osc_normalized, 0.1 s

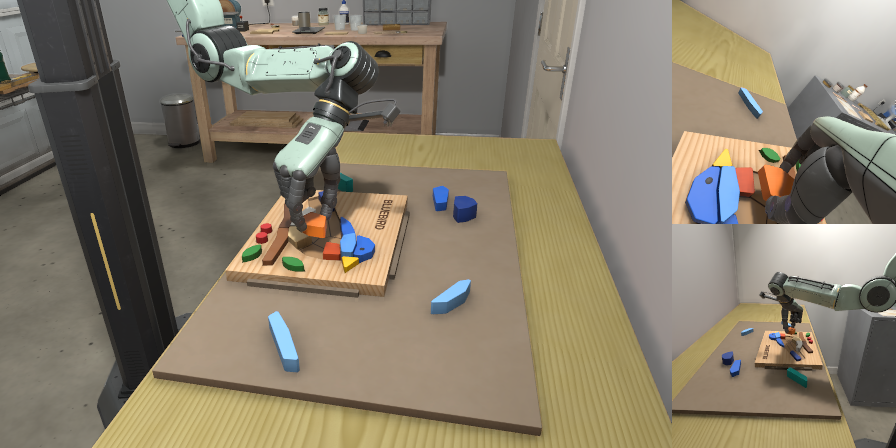R 392 -460 96, -2 -2 -100, -76 -65 3, 22, tips 20 27 149, 20 82 150, 8 53 76, -13 51 68. Base. Camera 390 -1269 509, 5 88 -47, 100 -7 -4

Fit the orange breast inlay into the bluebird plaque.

[-0.003, -0.014, -0.023, 0.002, -0.001, -0.034, 0.89, 0.000, 0.000, 0.000, 0.000, 0.000, 0.000, 0.000, 0.000, 0.000, 0.000, 0.000, 0.000, 0.000, 0.000, 0.000]
